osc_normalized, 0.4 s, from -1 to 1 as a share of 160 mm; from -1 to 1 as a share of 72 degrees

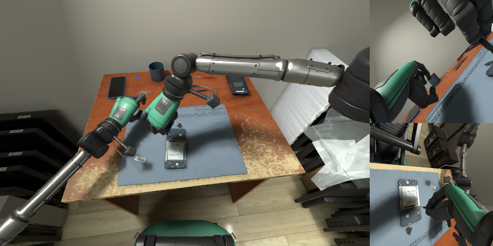R 437 61 844, 25 3 -97, -73 66 -17, 0, tips 15 36 125, 21 47 122, 4 52 123, -9 33 67, -19 34 62. L 555 162 822, 74 -24 -63, -53 37 -76, 11, tips 17 -29 106, 18 -65 108, 7 -44 74, -10 -40 66, -21 -39 60. Base. Head 0 44. Camera 148 0 1257, 60 0 -80, 0 -100 0

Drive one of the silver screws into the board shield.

[-0.003, 0.008, -0.002, -0.001, 0.001, -0.168, 1.00, 0.000, 0.000, 0.000, 0.000, 0.000, 0.000, 0.000, 0.000, 0.000, 0.000, 0.000, 0.000, 0.000, 0.000, 0.000, 0.000, 0.000, 0.000, 0.000, 0.000, 0.000, 0.77, 0.000, 0.000, 0.000, 0.000, 0.000, 0.000, 0.000, 0.000, 0.000, 0.000, 0.000, 0.000, 0.000, 0.000, 0.000, 0.000, 0.000, 0.000, 0.000, 0.000]
